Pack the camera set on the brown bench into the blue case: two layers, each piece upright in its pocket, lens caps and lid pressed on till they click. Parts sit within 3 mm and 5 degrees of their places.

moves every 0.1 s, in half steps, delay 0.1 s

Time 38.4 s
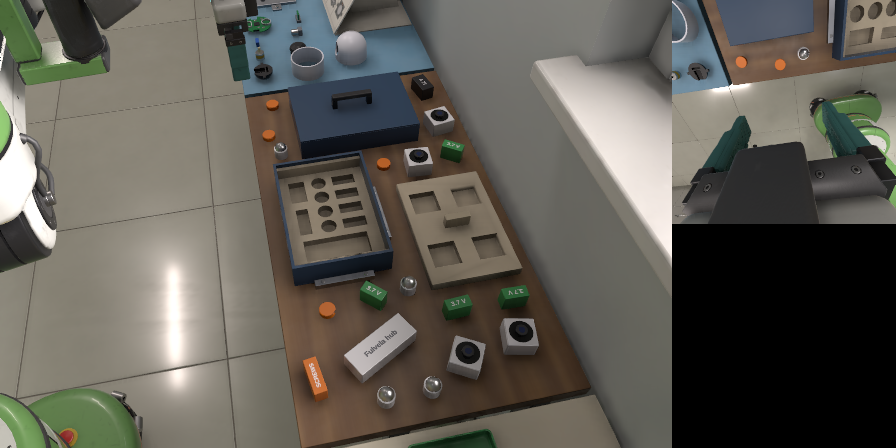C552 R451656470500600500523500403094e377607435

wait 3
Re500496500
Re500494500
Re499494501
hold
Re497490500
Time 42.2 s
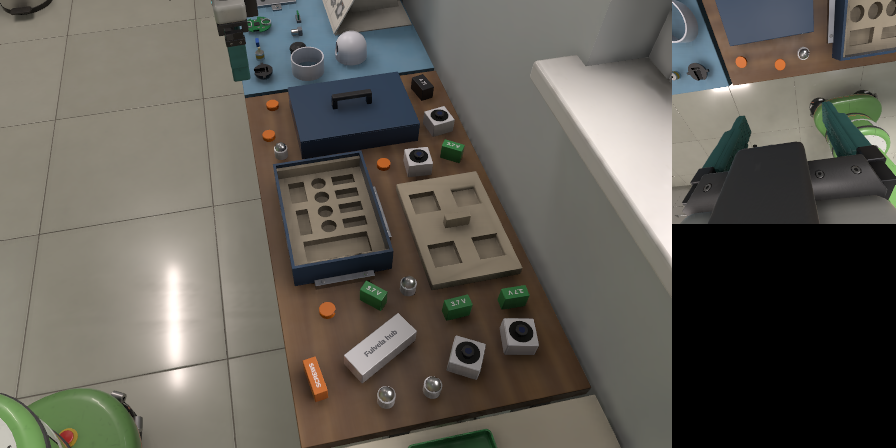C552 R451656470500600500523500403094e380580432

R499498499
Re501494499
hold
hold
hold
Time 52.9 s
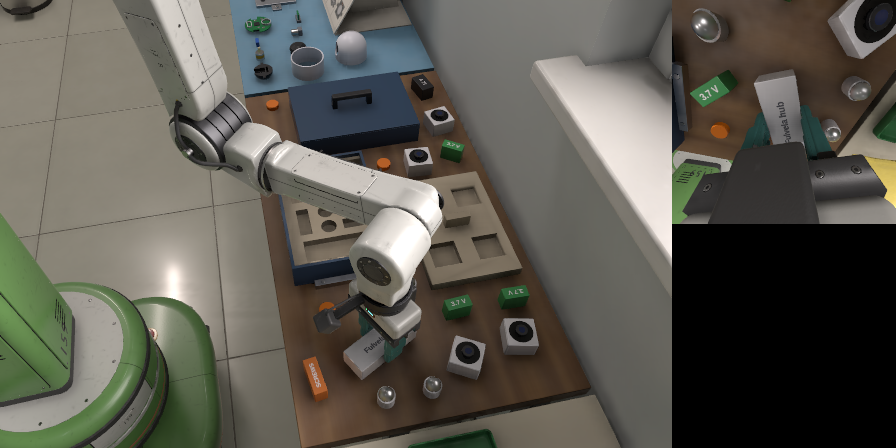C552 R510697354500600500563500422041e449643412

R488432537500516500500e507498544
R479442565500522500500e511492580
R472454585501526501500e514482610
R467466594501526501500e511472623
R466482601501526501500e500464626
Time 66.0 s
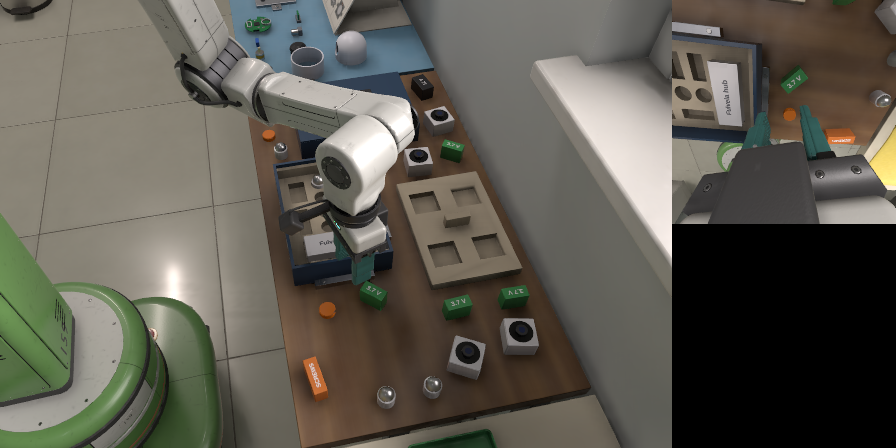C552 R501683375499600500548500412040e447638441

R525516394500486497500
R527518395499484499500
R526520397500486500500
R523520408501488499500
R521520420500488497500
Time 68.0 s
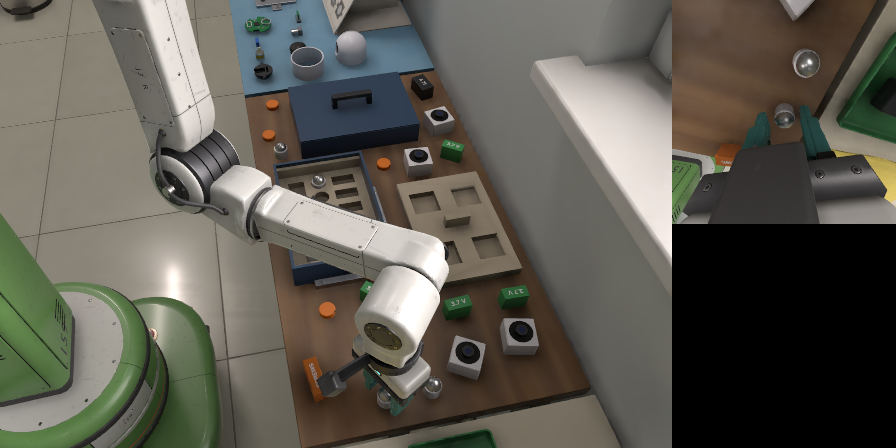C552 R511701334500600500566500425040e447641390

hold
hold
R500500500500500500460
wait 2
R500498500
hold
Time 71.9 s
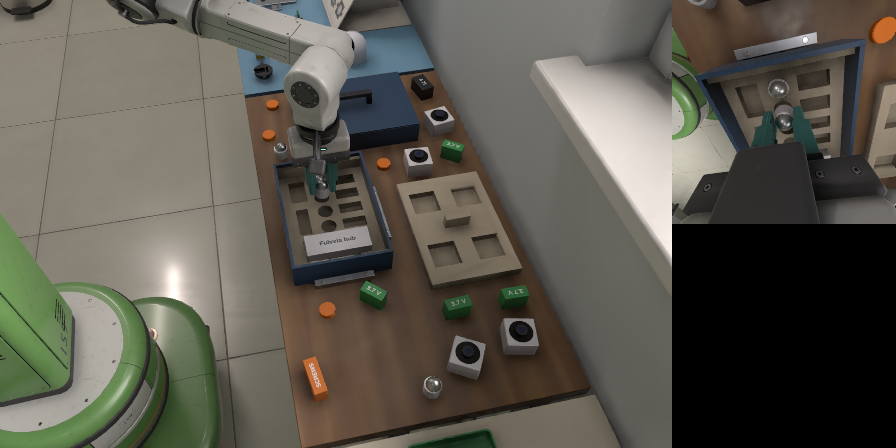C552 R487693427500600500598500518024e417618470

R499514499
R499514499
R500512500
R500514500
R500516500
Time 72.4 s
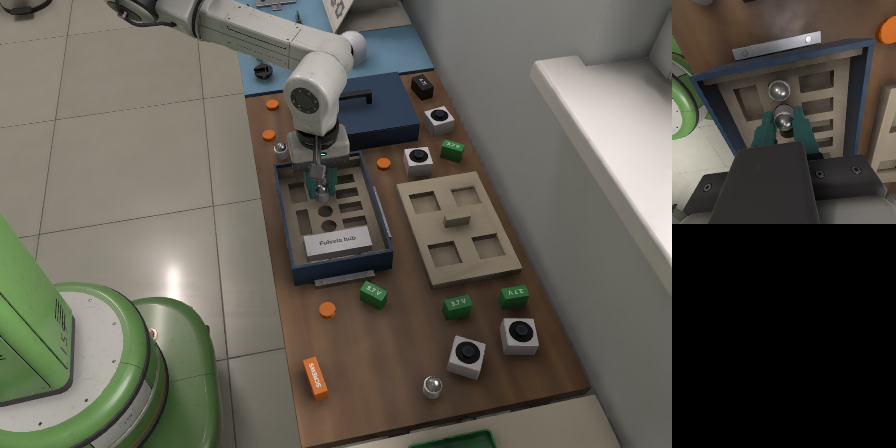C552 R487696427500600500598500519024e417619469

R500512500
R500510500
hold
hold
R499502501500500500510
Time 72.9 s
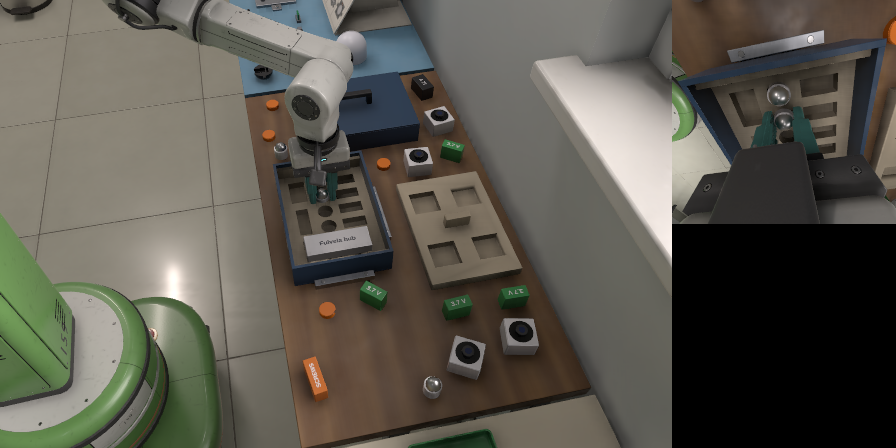C552 R487699427500600500598500519024e417620469

R499502501500500500506
hold
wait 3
R499498499
R499488499
R499472501
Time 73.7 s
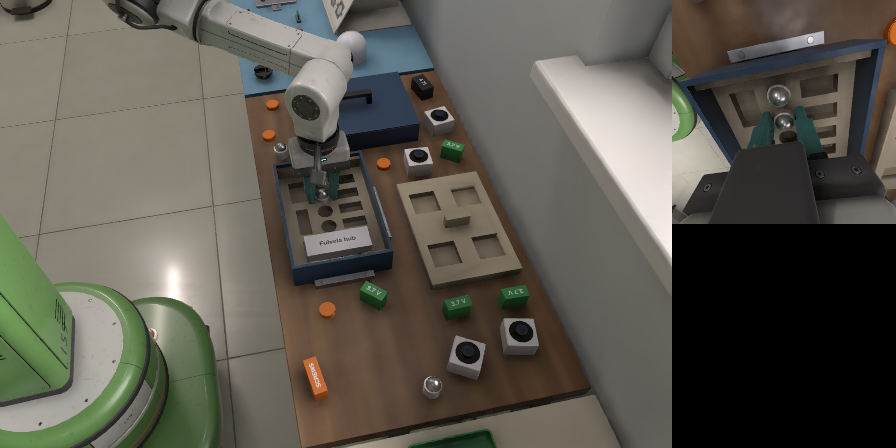C552 R487699427500600500598500519030e417620469

R492450512
R484436524
R467444551
R453462576500500500506e435438530
R443482591e426430525
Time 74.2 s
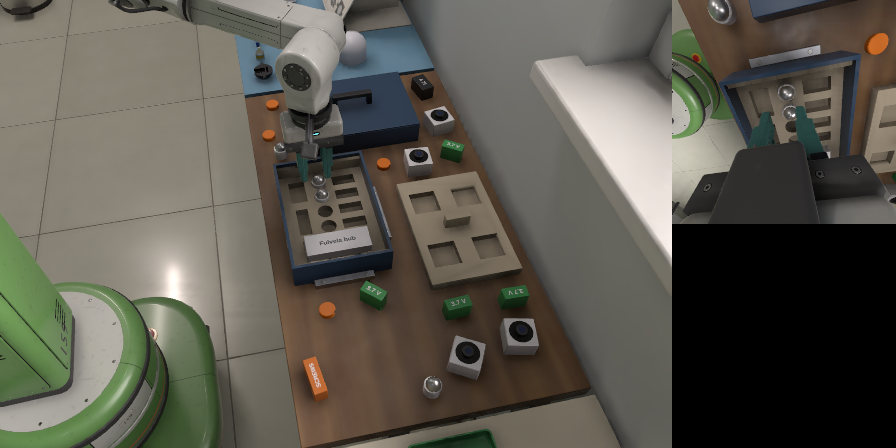C552 R483687433501600500598499519030e412613474

R440498591e431432516
R446512584
R454522572
R469530550
R482534529
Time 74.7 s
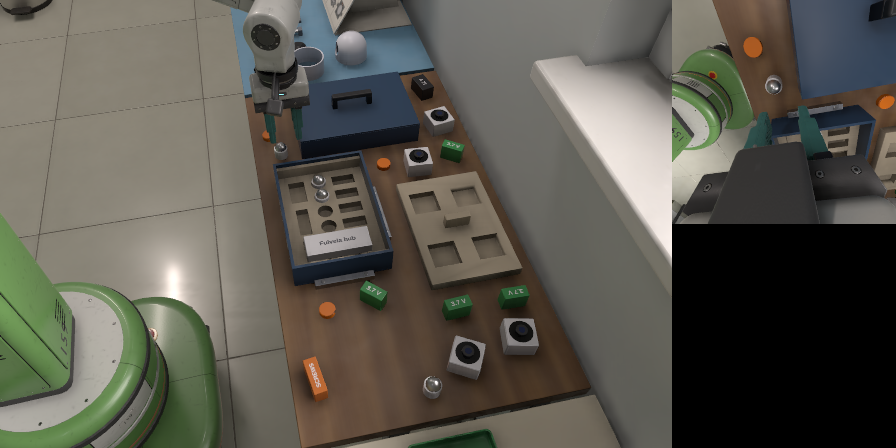C552 R469687455501600500598499519036e395597478

R492530512
R496520504501500501500
R499510501
hold
hold
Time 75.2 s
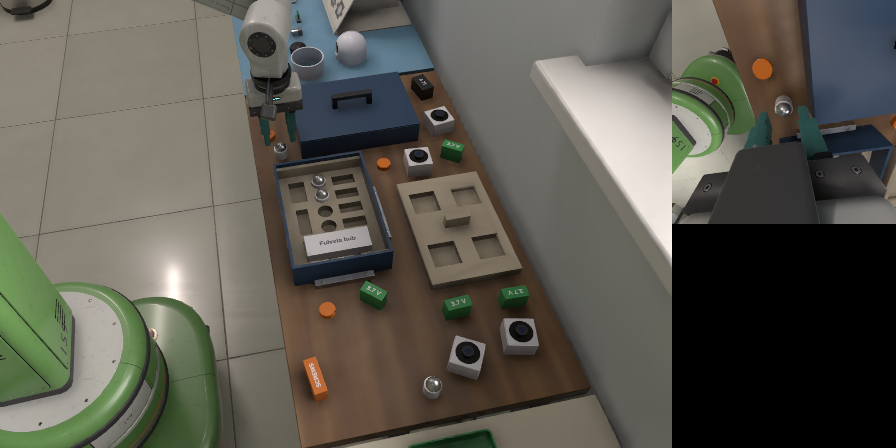C552 R466694460500600500598500519036e394598477

hold
R500510500
R500520500
R500526500
R500528500
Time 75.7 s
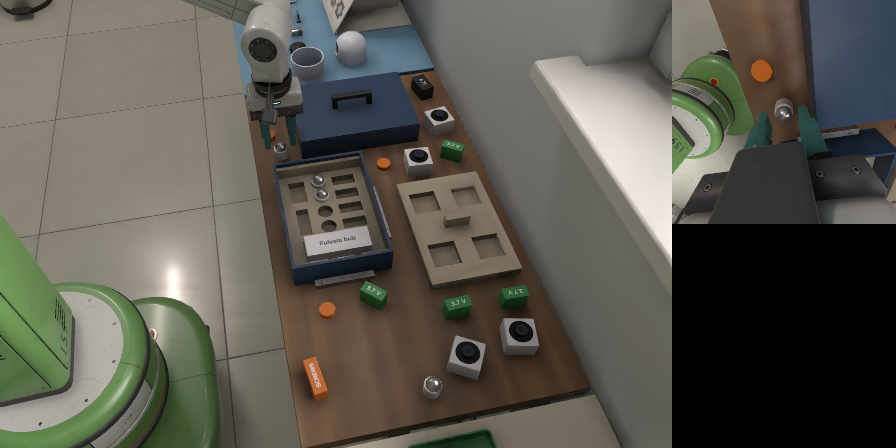C552 R466697460500600500598500519036e395599477

R500522500
R499514499
hold
hold
hold
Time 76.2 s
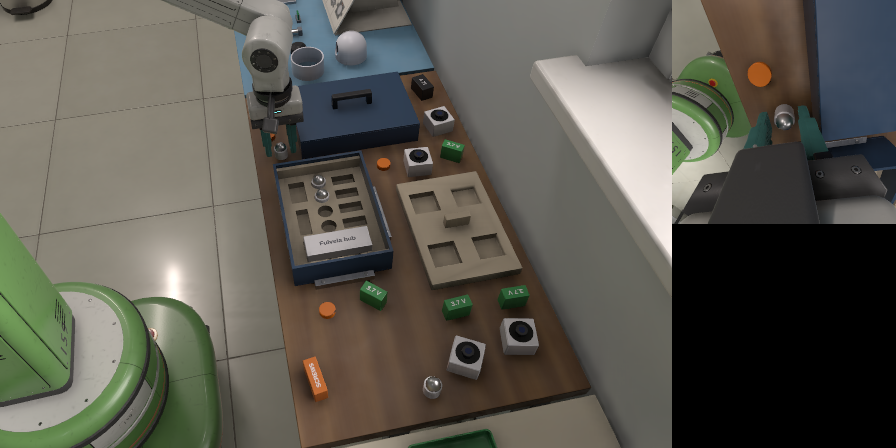C552 R466701460500600500598500519036e396601475

R500500500500502500464
hold
R500500500500500500500
hold
hold
hold
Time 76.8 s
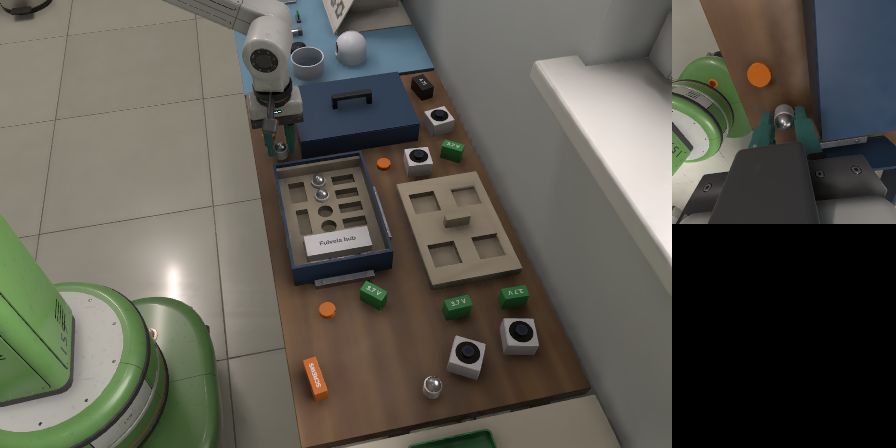C552 R466701460500600500598500519025e396601476

hold
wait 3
R500486500
R500470500
R500448500
R501430496
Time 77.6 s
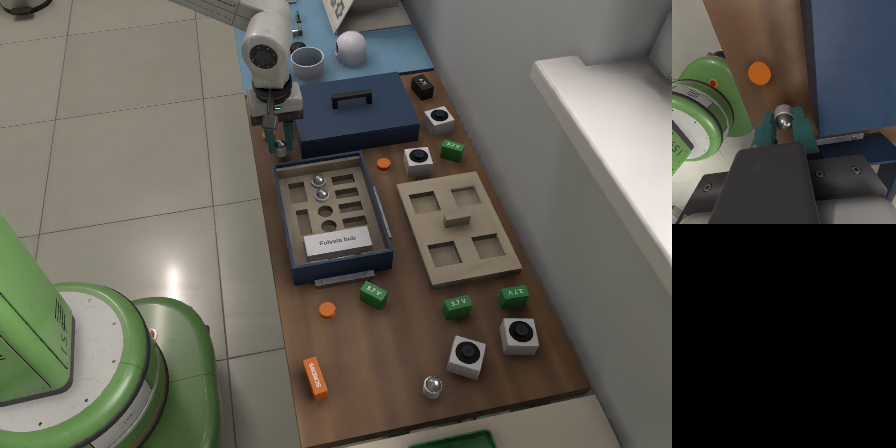C552 R466698460500600500598500519024e395600476

R510428482
R519440464
R533458439e532520507
R544472418
R549486410
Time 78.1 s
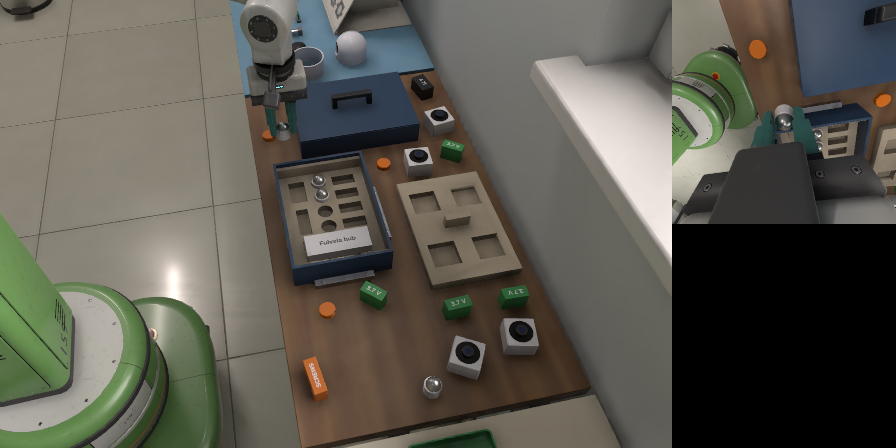C552 R470682452500600500598500519024e396597478

R552496407
R552510407
R549520410
R540530423
R532538440
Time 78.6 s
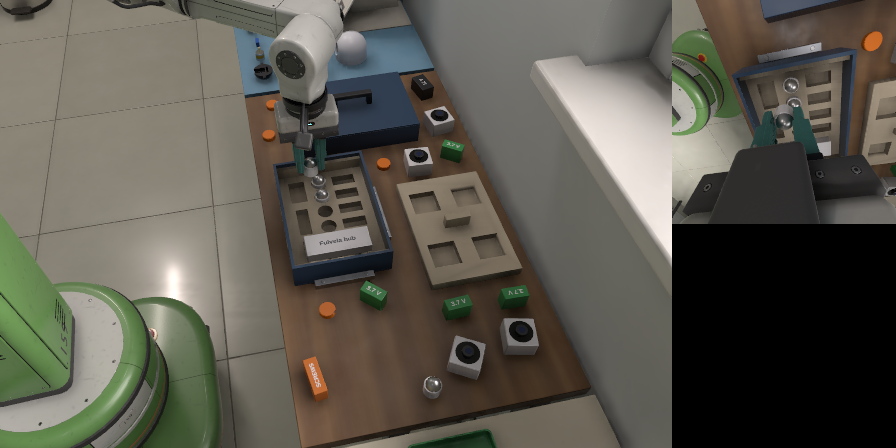C552 R484683428500600500598500519024e414615472

R521540465
R509538484
R501530496
R500518497
R500508500
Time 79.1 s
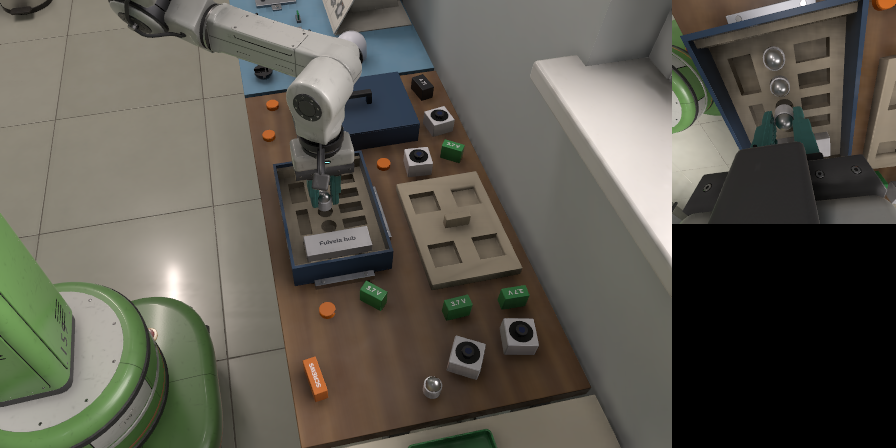C552 R488693419500600500598500519024e421623466

hold
hold
hold
R500504500
R500510500
R500514500499500499500
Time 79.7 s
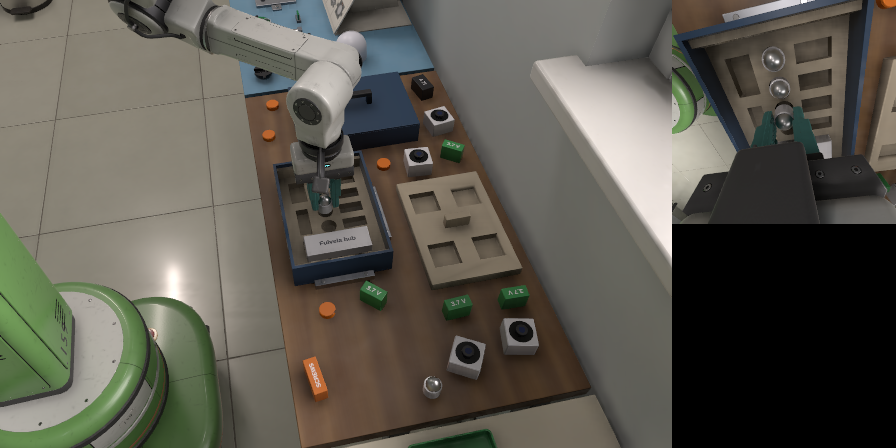C552 R488694419500600500598500519024e421623466

R500512500
R500512500
R500514500
R500514500
R500510500
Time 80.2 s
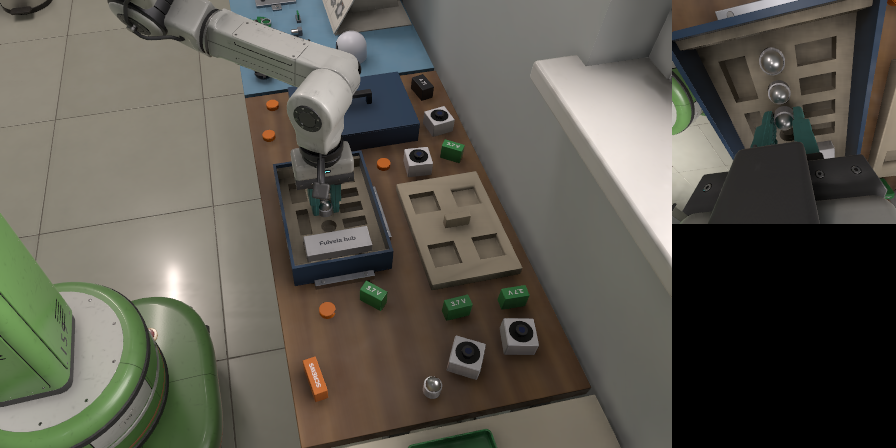C552 R488698419500600500598500519024e421623466

hold
hold
R500502500500500500510
R500502500500500500506
hold
hold
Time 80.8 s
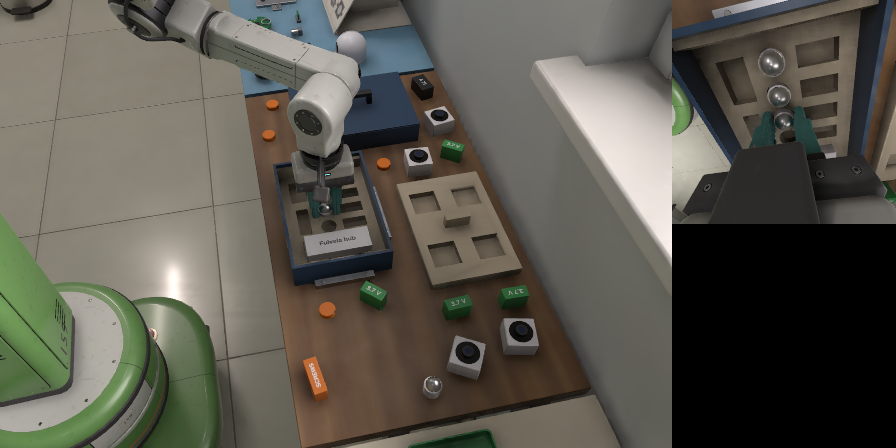C552 R489699419500600500598500519031e421623466

R500498500
R500488500
R501476499
R504458493500502500500
R510446480500504500500
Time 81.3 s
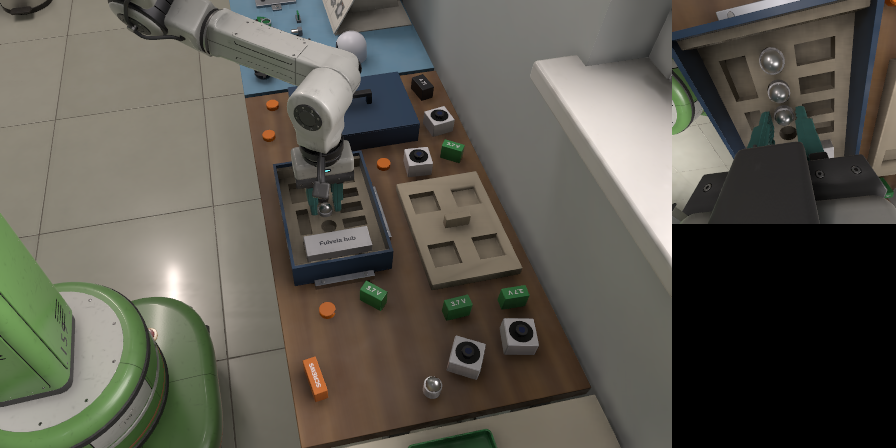C552 R489696419500600500598500519030e421623466

R522450455500508500500
R533462430500510500510
R539470414501512501500
R542474409501512501500
R545480408500512500500
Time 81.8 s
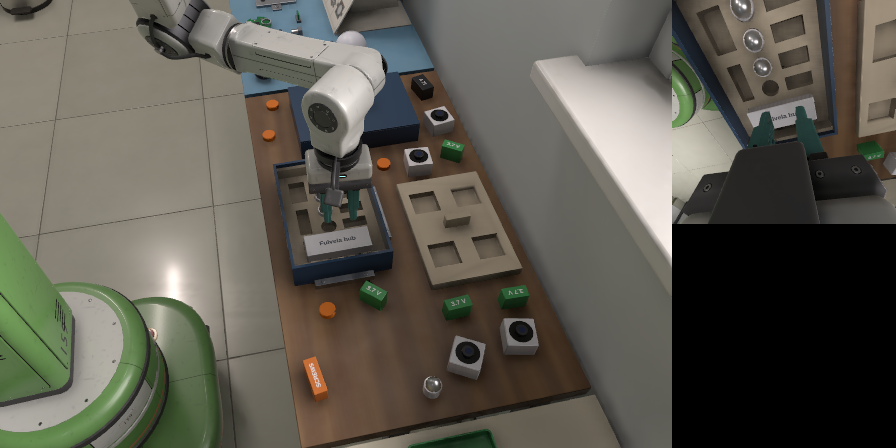C552 R496685403500600500599500510030e431629460

R546486407500512500500
R546492404500512500500e548540398
R546496404500512500500e538536389
R546502404501512499500e529528384
R544508406501512499500e517520376
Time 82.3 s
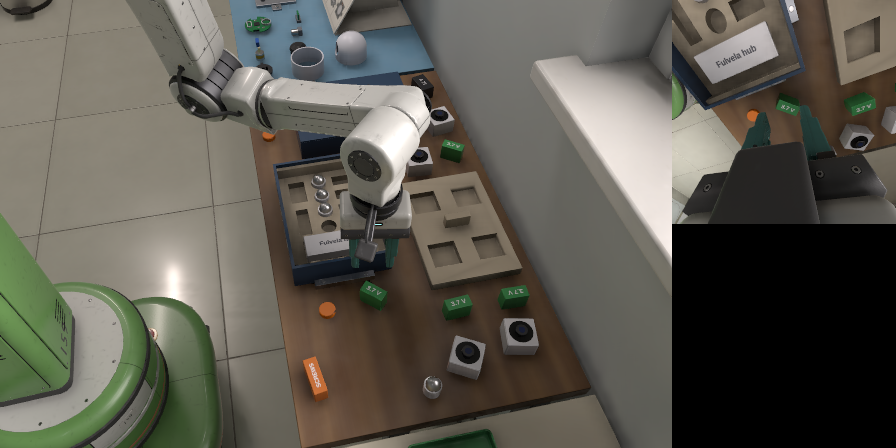C552 R508682378499600500600501499040e446640435

R544512406500512497500e508512368
R546516407500512497500
R546520407500512497500
R545520408501512499500
R541520421501512499500
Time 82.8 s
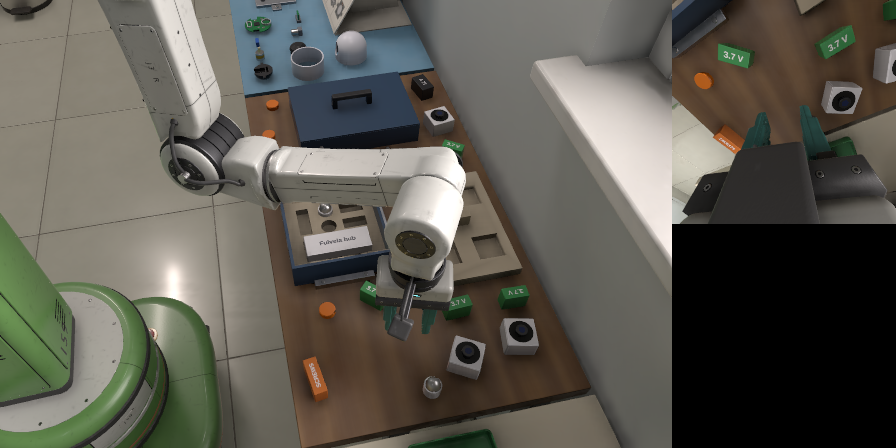C552 R521687350499600500599501487040e449641392

R536518436500510497500e519478425
R529522453500506497500e519484455
R519524466500506497500
R512520481
R505512491
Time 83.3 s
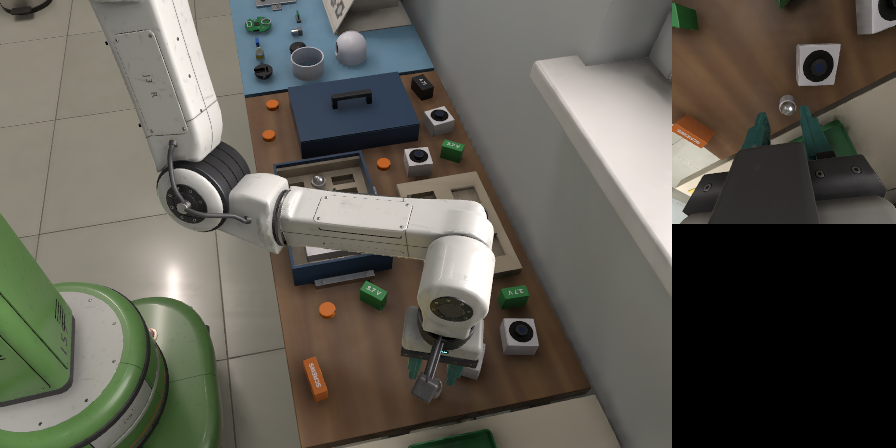C552 R527693338500600500598500480040e453637378

R503508500
hold
R501500501
R500498500500502500500
hold
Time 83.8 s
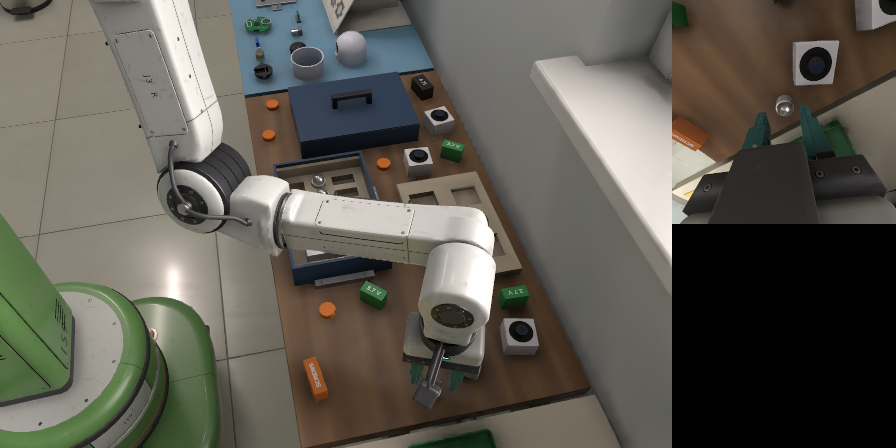C552 R527694338500600500598500480040e453637378

R500500500500500500500
R500502500
R501510501
R501520501
R501528501
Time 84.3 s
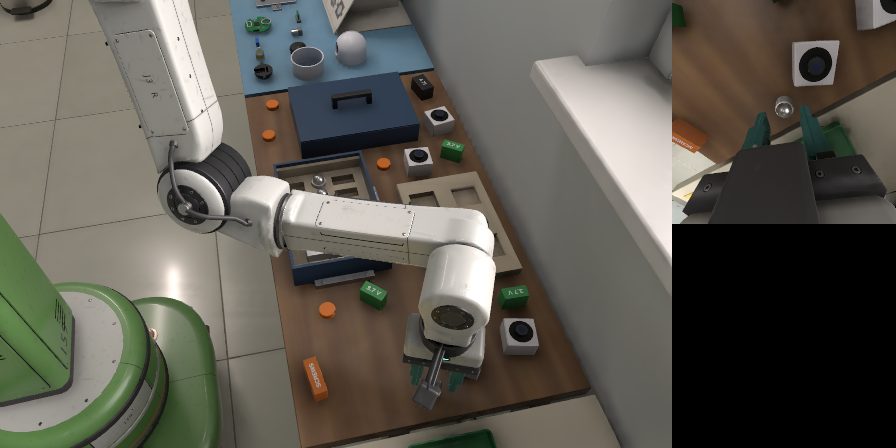C552 R528695338500600500598500480040e453637378

R500528500
R500522500
R500514500
hold
hold
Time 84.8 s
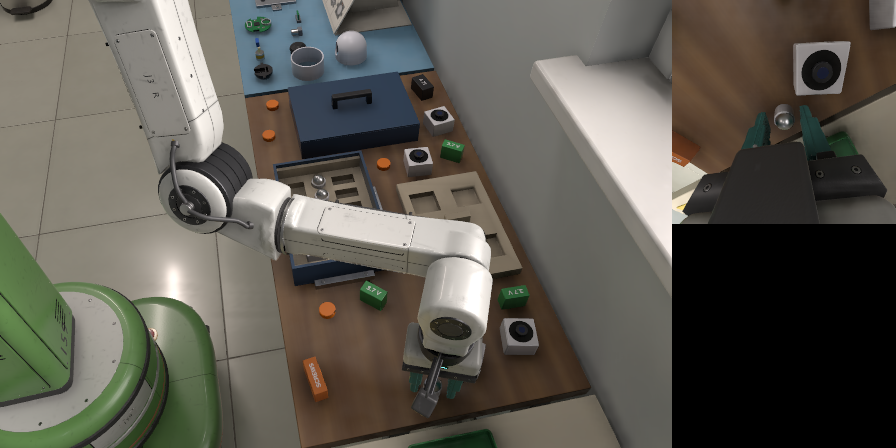C552 R528701338500600500598500480040e453636378

R500500500500500500460
hold
hold
hold
hold
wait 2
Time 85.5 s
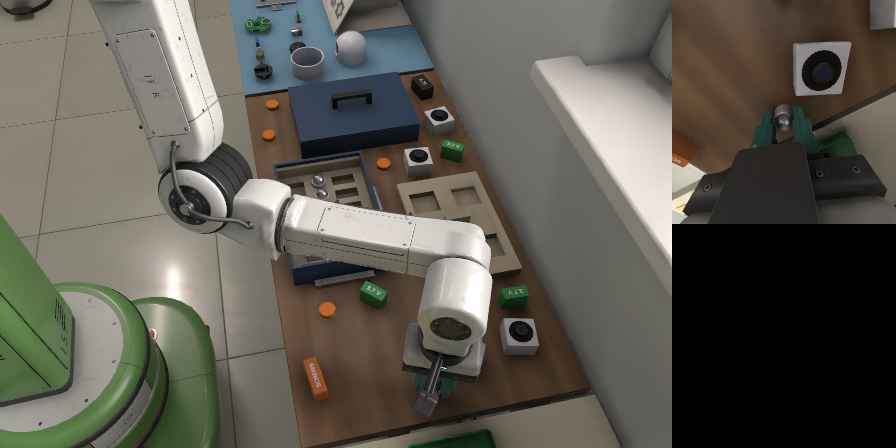C552 R528701338500600500598500480025e453636378

hold
R500486500
R499472501
R497452503500498500500e497502506
R495438509500496500500e496504510
R485442529500494500500e489512528
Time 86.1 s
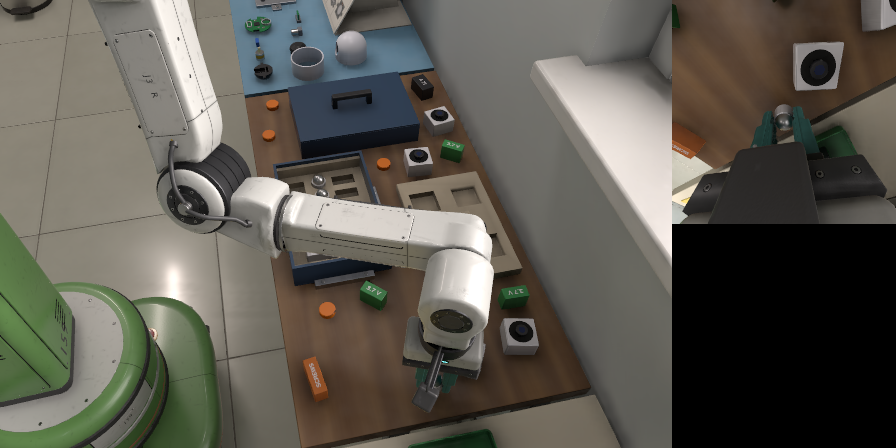C552 R528696338500600500598500480024e453637379

R472456553500490500500e483520552
R463466574501488501500e480524582
R455472586500488503500
R453476592500488503500
R451478593500486500500
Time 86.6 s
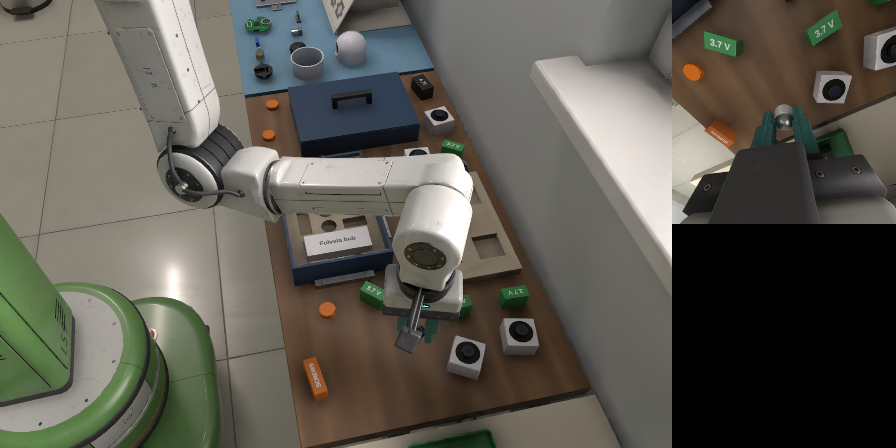C552 R520684353501600500599499489024e449642396

R453482595500486500500e502498650
R451486596500486503500e496488642
R450492595500486503500e486478630
R449498596500486503500e473470623
R449504596500486503500e458464613
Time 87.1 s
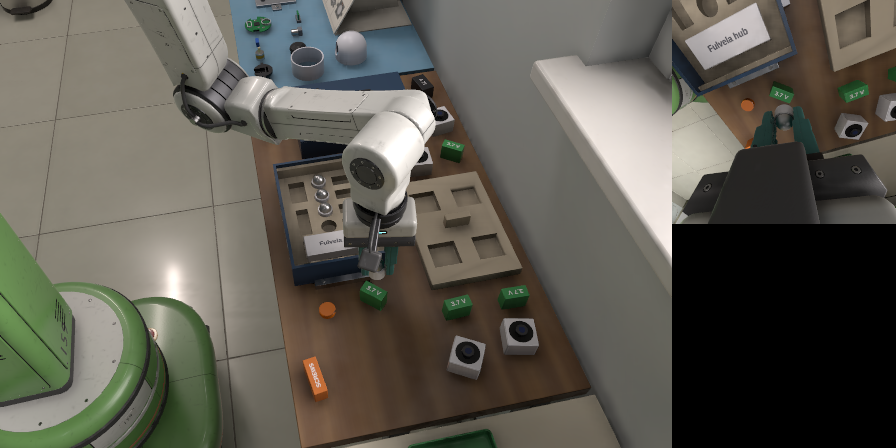C552 R507679377501600500600499501024e448640433

R450512595499486501500e449460602
R451520593499488501500e441456592
R452526589500488500500e438454578
R460532574500488500500
R471538557500488500500
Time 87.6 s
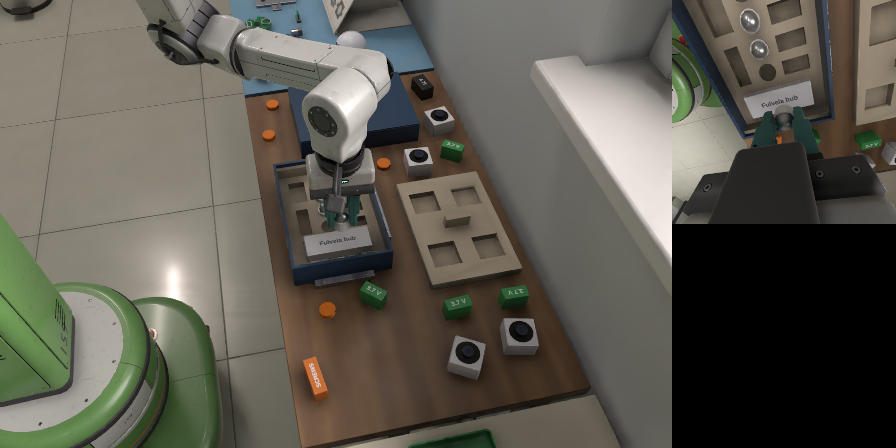C552 R495683402501600500599499513024e434629460

R482542535
R491538516501496501500
R497528506
R500518503
R500508500
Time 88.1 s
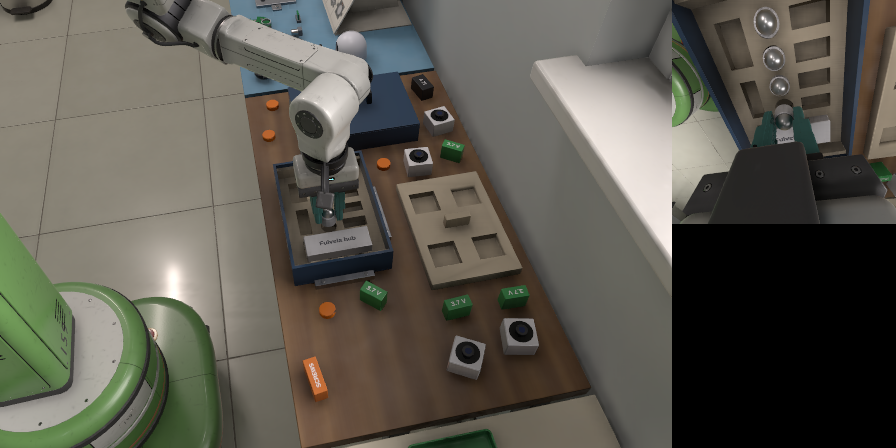C552 R490693411500600501598500519024e427625465

hold
hold
R500506500497500500500
R501510499
R500512500
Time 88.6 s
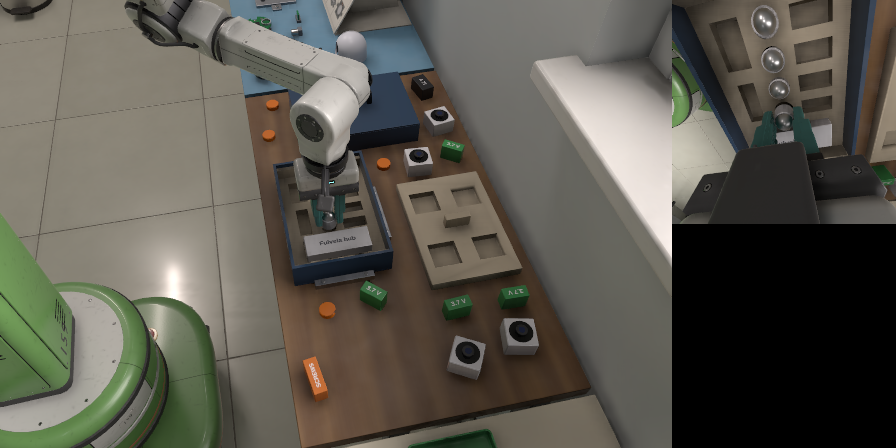C552 R490695411500600500598500519024e427625465

R499512499
R500514500
R500514500
R500512500
R500510500
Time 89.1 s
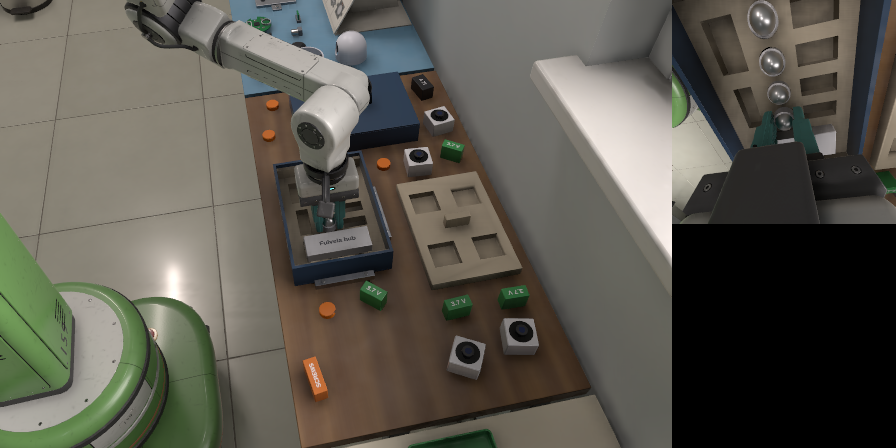C552 R490698411500600499598500519024e427626464

hold
hold
R500502500500500500510
R500502500500500500506
hold
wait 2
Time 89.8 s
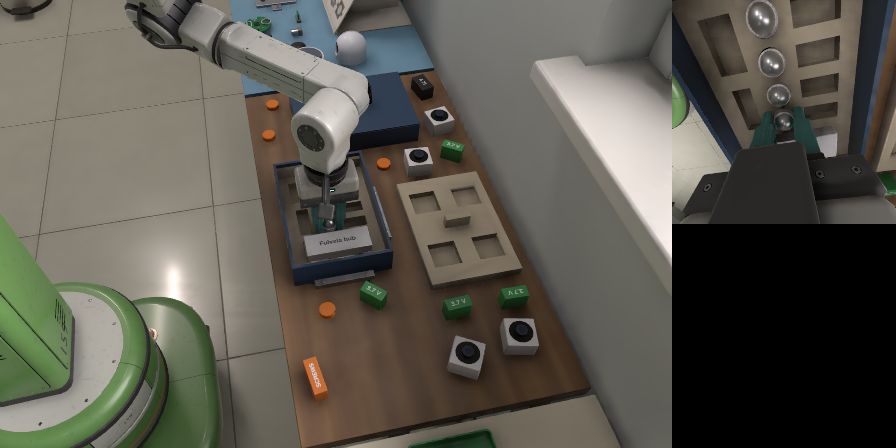C552 R490699411500600500598500519029e427626464

hold
R501500499
R501488499
R501474499500502500500
R501462499500508500500
R508458494500516500500
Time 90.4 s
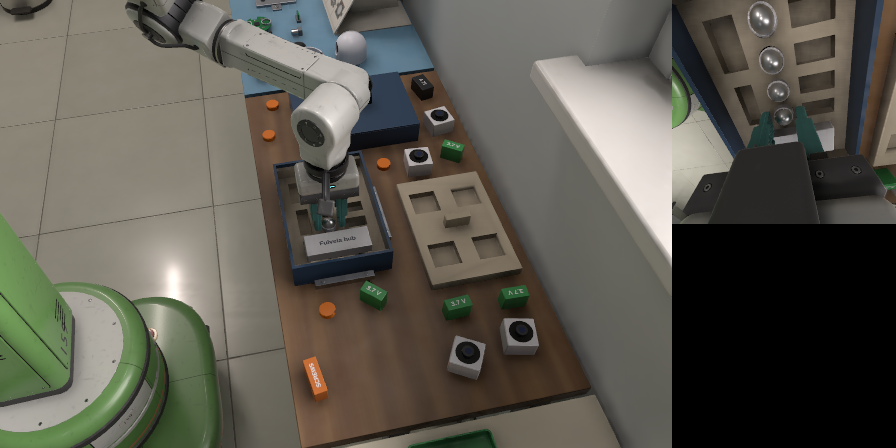C552 R490695410500600500599500517030e428625465

R519460485500526500500
R530464476500534500504
R539470468500536500500
R543476464500538500500
R546480461500538500500
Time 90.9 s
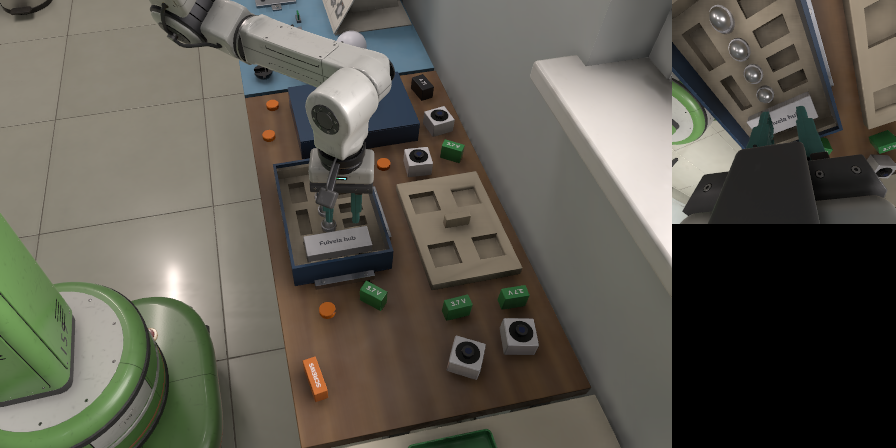C552 R497686405500600499600500491034e437626464

R549484461500538500500
R549488461500538500500
R549492461501538499500
R550494459501538499500
R550496459500538500500
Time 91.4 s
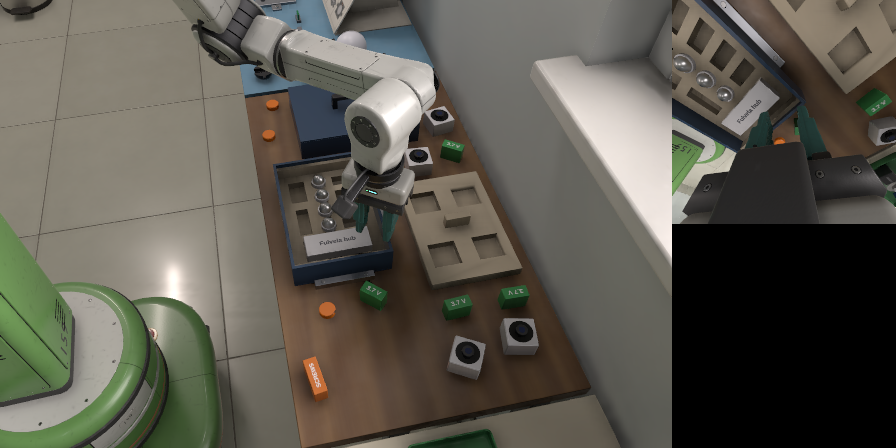C552 R510683394500600500590500456034e453630457

R550500459499538499500
R550502459500538497500
R550506459501538499500
R549510461500538500500
R549514463499536499500
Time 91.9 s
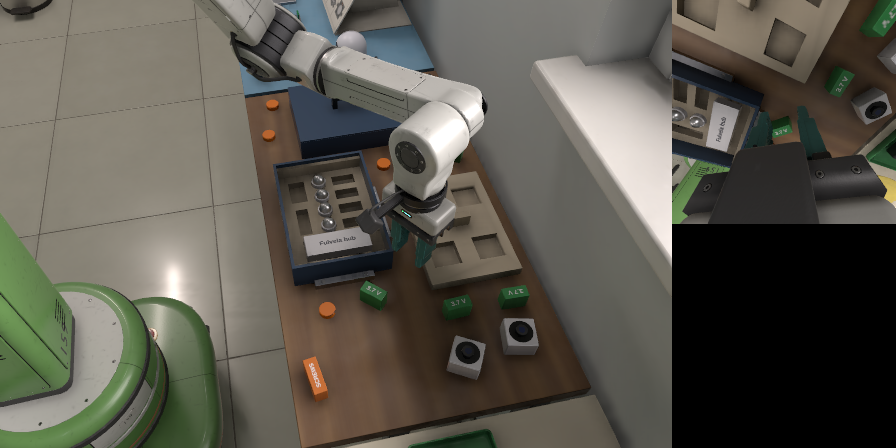C552 R524684383499600500569501428034e469631448

R549516463499536499500
R548518462500538497500
R548522462500538497500
R541522469499534499500
R533522476499530499500
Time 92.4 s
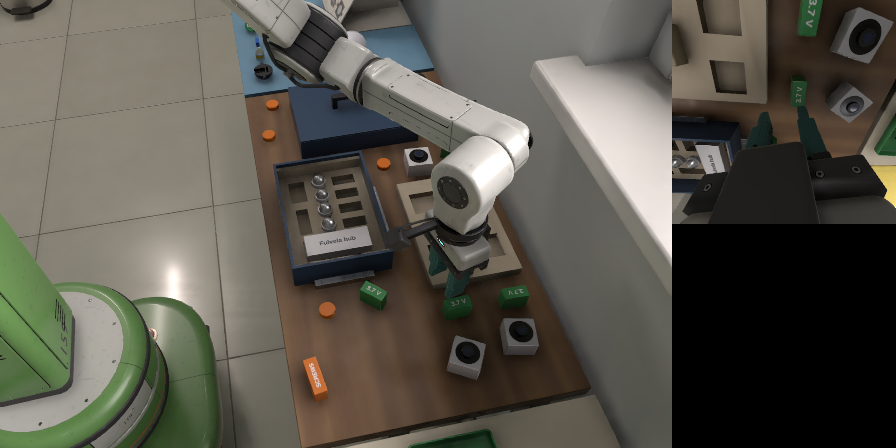C552 R536689373500600500541500409034e484627440

R522520485499524499500
R514518491500518500500
R508514497500510500500
R504508498500506497500
hold
